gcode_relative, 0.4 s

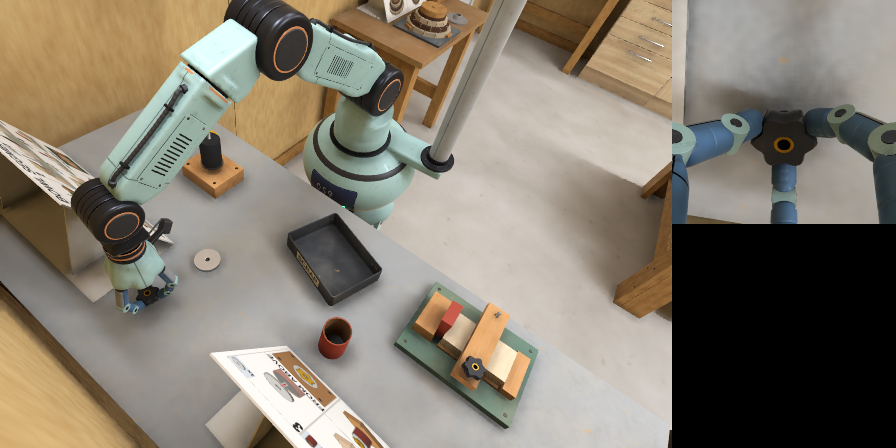R 583 -118 887, 0 0 -100, 34 94 0, 31, tips 0 -23 146, 20 12 146, -20 12 146. Base. Camera 757 289 1609, -59 -22 -77, -51 85 16

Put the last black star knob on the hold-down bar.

G91 G1 X-44.2 Y73.3 Z32.5 A-0.1 B-0.2 C19.6 S15.8
